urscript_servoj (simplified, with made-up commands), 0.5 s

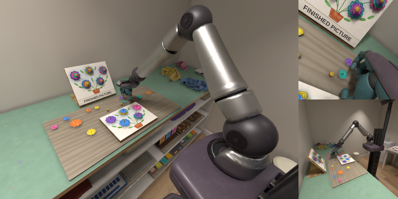R joints 1 51 12 87 -49 9 42, 673 91 54, -1 -1 -100, 99 14 -1, 29, tips 16 16 107, 16 78 108, 6 43 74, -10 41 64, -22 40 58. Torso joints 742. Base. Camera -3 366 542, 69 -47 -56, -51 -86 9
servoj([0.0235, 0.8899, 0.2096, 1.5209, -0.8601, 0.1520, 0.7258])
rq_move(177)
set_thumb([0.016, 0.016, 0.107])
set_index([0.016, 0.078, 0.108])
set_middle([0.006, 0.043, 0.074])
set_ring([-0.010, 0.041, 0.064])
set_little([-0.022, 0.040, 0.058])
set_torso([0.742])
set_base([0.000, 0.000, 0.0000])

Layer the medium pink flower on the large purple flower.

servoj([0.4068, 1.2622, 0.8246, 1.0306, -0.8559, 0.5137, -0.0213])
rq_move(176)
set_thumb([0.015, 0.016, 0.107])
set_index([0.016, 0.077, 0.107])
set_ring([-0.010, 0.040, 0.066])
set_little([-0.021, 0.040, 0.059])
set_base([0.000, 0.000, -0.0002])
